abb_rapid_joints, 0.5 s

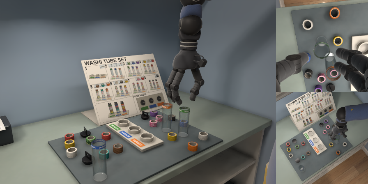R joints 105 38 -126 106 -61 4 65, 741 -250 165, 0 0 -100, 0 100 0, 51, tips 0 -38 177, 15 36 178, -15 36 178. Torso joints 843. Base. Camera 80 304 442, 84 -45 -29, -47 -88 1
MoveAbsJ [105.3,38.2,-126.3,105.6,-61.1,4.3,64.8], vmax, fine, tool0;
g_MoveTo 51.3;
Set_thumb [0.0,-37.8,176.6];
Set_index [15.2,36.0,178.1];
Set_middle [-15.2,36.0,178.1];
Set_torso [843.1];
Set_base [0.0,0.0,0.0];

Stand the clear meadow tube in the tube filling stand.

MoveAbsJ [102.7,38.3,-126.6,105.2,-59.7,2.1,64.4], vmax, fine, tool0;
g_MoveTo 36.1;
Set_thumb [0.0,-29.3,176.6];
Set_index [15.2,27.7,178.1];
Set_middle [-15.2,27.7,178.1];
Set_base [0.0,0.1,0.0];
